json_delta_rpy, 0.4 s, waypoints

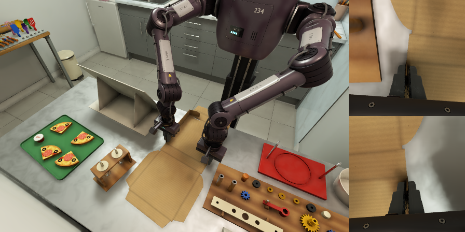R 554 -119 28, 0 0 -100, 3 -100 0, 5. L 550 101 29, 0 0 -100, 3 -100 0, 6. Base. Camera 966 204 750, -56 -38 -73, -57 82 0

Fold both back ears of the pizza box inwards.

{"right": {"position": {"x": -0.3, "y": 1.1, "z": 0.5}, "rotation": {"roll": 0.0, "pitch": 0.1, "yaw": 0.0}, "grip": 0.45}, "left": {"position": {"x": 0.7, "y": -0.7, "z": -0.1}, "rotation": {"roll": -0.3, "pitch": 0.0, "yaw": -0.1}, "grip": 0.46}, "base": {"forward": -0.1, "left": -0.1, "turn_left": 0.0}}
